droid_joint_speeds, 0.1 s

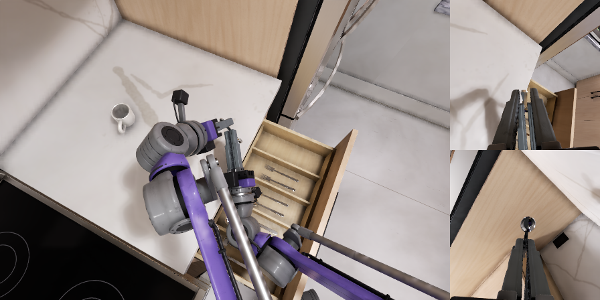R joints -31 33 128 -117 46 79, 637 57 353, 96 -19 19, 26 80 -53, 5. L joints 3 29 82 45 62 154, 660 66 380, 41 -59 -69, -26 -80 54, 16. Torso joints 266. Camera 368 153 949, 36 -11 -93, -31 -95 -1

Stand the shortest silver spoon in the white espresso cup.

[0.00, 0.01, 0.00, 0.00, 0.00, 0.00, 0.94, 0.01, 0.03, -0.01, 0.02, 0.02, -0.01, 0.87, 0.000]
